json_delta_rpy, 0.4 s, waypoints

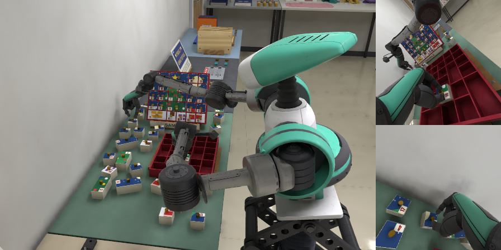R 711 -493 66, 0 1 -100, 98 -18 0, 10, tips 15 29 124, 15 64 125, 6 44 74, -10 40 66, -22 39 59. L 404 -165 76, 11 -13 -98, -15 98 -15, 0, tips 16 -36 124, 16 -60 126, 6 -44 68, -10 -41 60, -22 -40 54. Base. Camera 214 1015 826, 13 -88 -46, -99 -15 0

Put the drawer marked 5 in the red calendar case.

{"right": {"position": {"x": 0.2, "y": 0.2, "z": -8.9}, "grip": 0.11, "thumb": {"thumb_x": -0.1, "thumb_y": 0.5, "thumb_z": 0.8}, "index": {"index_x": -0.1, "index_y": 0.4, "index_z": 0.0}, "middle": {"middle_x": 0.0, "middle_y": -0.1, "middle_z": 0.0}, "ring": {"ring_x": 0.0, "ring_y": 0.0, "ring_z": 0.1}, "little": {"little_x": 0.1, "little_y": 0.0, "little_z": 0.0}}, "left": {"position": {"x": 2.8, "y": -2.8, "z": -10.2}, "rotation": {"roll": 3.1, "pitch": 2.5, "yaw": 0.0}, "thumb": {"thumb_x": 0.7, "thumb_y": -4.5, "thumb_z": -1.3}, "index": {"index_x": 0.5, "index_y": 4.4, "index_z": -1.2}, "middle": {"middle_x": -0.1, "middle_y": 0.1, "middle_z": -0.2}, "ring": {"ring_x": -0.1, "ring_y": -0.2, "ring_z": -0.1}, "little": {"little_x": 0.4, "little_y": 0.0, "little_z": -0.1}}, "base": {"forward": 0.1, "left": 0.0, "turn_left": 0.0}}
